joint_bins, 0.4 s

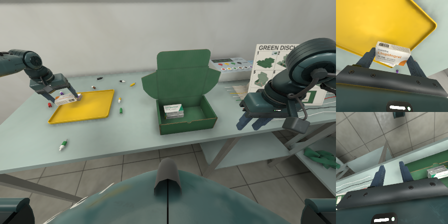R joints 103 70 -89 134 -82 94 -115, 333 -253 147, 10 0 -100, 1 100 0, 40. L joints 105 57 -119 62 99 -68 30, 567 514 72, 21 9 -97, -46 89 -1, 84. Torso joints 361. Base. Head 0 46. Camera 110 0 440, 70 0 -72, 0 -100 0

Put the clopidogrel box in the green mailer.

128 128 128 128 128 128 128 93 160 135 123 185 117 109 167 189 128 128 128 128 128 128
